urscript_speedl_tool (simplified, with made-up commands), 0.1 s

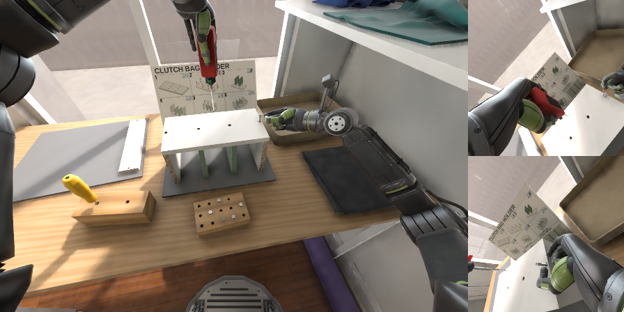R 95 335 478, -98 20 5, 13 39 91, 14, tips 17 26 106, 17 68 108, 7 43 74, -10 40 66, -21 39 59. L -66 152 489, 3 100 -1, -15 0 -99, 36, tips 19 -22 124, 21 -73 126, 4 -72 125, -13 -66 122, -27 -68 109. Base. Head 0 47. Camera 526, 0 74 68, 100 0 0

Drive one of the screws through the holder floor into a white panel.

right: speedl(in_tool([-0.003, 0.003, -0.087, 0.00, 0.00, 0.00]), a=5)
right: rq_move(217)
right: set_thumb([0.000, 0.000, 0.000])
right: set_index([0.000, 0.000, 0.000])
right: set_middle([0.000, 0.000, 0.000])
right: set_ring([0.000, 0.000, 0.000])
right: set_little([0.000, 0.000, 0.000])
left: speedl(in_tool([0.000, 0.000, 0.000, 0.00, 0.00, 0.00]), a=5)
left: rq_move(200)
left: set_thumb([0.000, 0.000, 0.000])
left: set_index([0.000, 0.000, 0.000])
left: set_middle([0.000, 0.000, 0.000])
left: set_ring([0.000, 0.000, 0.000])
left: set_little([0.000, 0.000, 0.000])
set_base([0.000, 0.000, 0.00])
set_head([0.00, 0.00])
